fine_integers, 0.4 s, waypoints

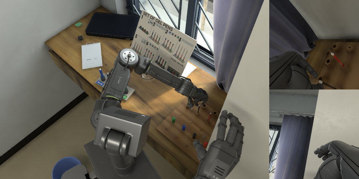R 237 -121 1640, 53 74 -42, 65 -3 76, 81, tips 13 -10 103, 18 89 104, 3 90 105, -11 90 102, -24 88 86. L 563 211 1007, 0 0 -100, -97 25 0, 7, tips 13 -25 104, 13 -53 106, 5 -36 62, -8 -34 55, -18 -33 50. Base. Camera 5 -276 2165, 22 53 -82, 87 -49 -8
23704,-12141,163967,14769,21720,16738,8060,1257,-1037,10329,1774,8901,10426,333,8964,10527,-1053,8993,10217,-2366,8786,8575,56335,21127,100687,19180,-24851,1,697,1279,-2529,10449,1274,-5337,10582,526,-3634,6199,-840,-3371,5512,-1784,-3293,5000,0,0,0

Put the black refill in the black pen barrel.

23672,-12149,163970,14765,21717,16746,8060,1252,-1034,10329,1776,8898,10428,330,8961,10529,-1056,8989,10218,-2367,8783,8577,56310,21158,99606,19191,-24850,23,724,1289,-2581,10454,1255,-5375,10584,522,-3624,6198,-852,-3384,5476,-1758,-3294,5008,7,-4,-2
